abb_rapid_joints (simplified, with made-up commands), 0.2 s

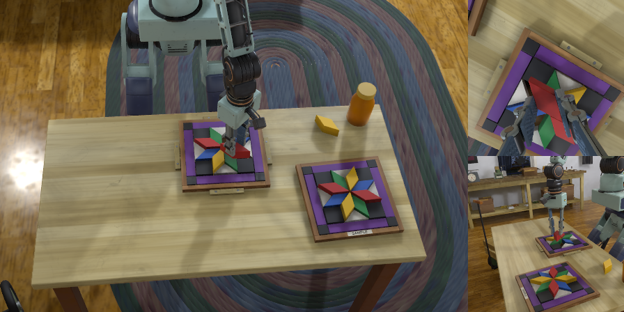R joints -19 31 0 118 0 31 -26, 435 136 96, 1 0 -100, 70 -71 1, 31. Torso joints 304. Base. Camera 1348 -12 1334, -57 9 -81, 10 99 4
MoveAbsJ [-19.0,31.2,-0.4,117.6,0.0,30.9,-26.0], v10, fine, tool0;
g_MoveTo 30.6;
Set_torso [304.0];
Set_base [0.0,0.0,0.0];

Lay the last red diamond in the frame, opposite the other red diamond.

MoveAbsJ [-20.3,30.9,0.2,119.3,0.2,29.9,-24.9], v100, fine, tool0;
g_MoveTo 25.0;
Set_base [-0.2,0.1,0.0];
